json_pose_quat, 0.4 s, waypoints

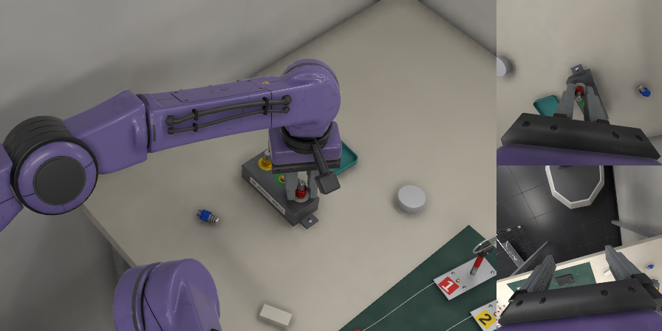R 357 -34 198, 0 0 -100, 0 100 0, 94. L 702 203 52, 6 0 -100, -89 45 -5, 22. Camera 220 -324 1021, 36 49 -79, 84 -55 4
{"right": {"position": [0.357, -0.034, 0.198], "rotation": [0.000, 0.000, -1.000, 0.000], "gripper": 0.094}, "left": {"position": [0.702, 0.203, 0.052], "rotation": [0.023, -0.522, 0.852, -0.015], "gripper": 0.022}}

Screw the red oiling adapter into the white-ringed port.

{"left": {"rotation": [0.012, -0.861, 0.508, -0.024]}}
